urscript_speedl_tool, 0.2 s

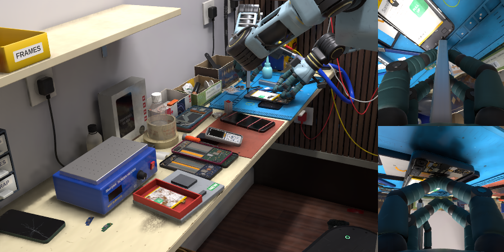R 274 605 1541, -71 70 5, -7 1 -100, 0, tips 17 -8 128, 19 1 126, -19 5 129, -19 -5 129. L 171 565 1620, -1 99 16, -98 2 -19, 7, tips 18 13 131, 19 -10 131, -19 -4 130, -19 6 130. Base. Camera 645, -2 42 91, 100 5 0

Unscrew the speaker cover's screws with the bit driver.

speedl(in_tool([0.000, 0.000, 0.000, 0.00, 0.00, 0.00]), a=5) # right
rq_move(255) # right
set_thumb([0.000, 0.000, 0.000]) # right
set_index([0.000, 0.000, 0.000]) # right
set_middle([0.000, 0.000, 0.000]) # right
set_ring([0.000, 0.000, 0.000]) # right
speedl(in_tool([0.000, 0.024, -0.003, -0.22, -0.02, -1.33]), a=5) # left
rq_move(255) # left
set_thumb([0.000, 0.000, 0.000]) # left
set_index([0.000, 0.000, 0.000]) # left
set_middle([0.000, 0.000, 0.000]) # left
set_ring([0.000, 0.000, 0.000]) # left
set_base([0.000, 0.000, 0.00])
